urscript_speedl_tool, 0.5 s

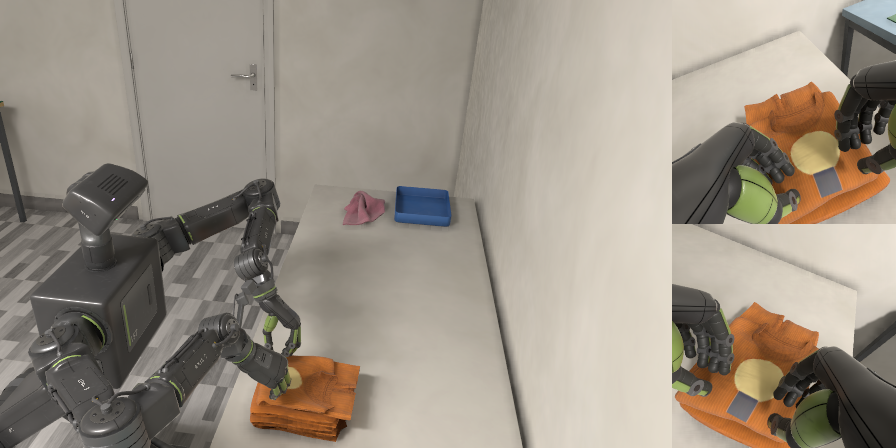R -115 922 972, -9 93 36, 99 13 -11, 15, tips 15 32 124, 21 62 125, 4 62 125, -13 63 122, -28 64 109. L -104 923 1063, -17 93 -33, -98 -14 11, 14, tips 15 -32 124, 21 -62 125, 4 -62 125, -13 -62 122, -28 -64 110. Base. Camera 1827, 2 47 88, 100 -4 0

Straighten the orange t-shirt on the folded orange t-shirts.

speedl(in_tool([0.000, 0.025, -0.003, 0.00, 0.00, 0.00]), a=5) # right
rq_move(216) # right
set_thumb([0.000, 0.000, 0.000]) # right
set_index([0.000, 0.000, 0.000]) # right
set_middle([0.000, 0.000, 0.000]) # right
set_ring([0.000, 0.000, 0.000]) # right
set_little([0.000, 0.000, 0.000]) # right
speedl(in_tool([0.002, -0.024, -0.005, 0.00, 0.00, 0.00]), a=5) # left
rq_move(216) # left
set_thumb([0.000, 0.000, 0.000]) # left
set_index([0.000, 0.000, 0.000]) # left
set_middle([0.000, 0.000, 0.000]) # left
set_ring([0.000, 0.000, 0.000]) # left
set_little([0.000, 0.000, 0.000]) # left
set_base([-0.019, 0.000, 0.000])
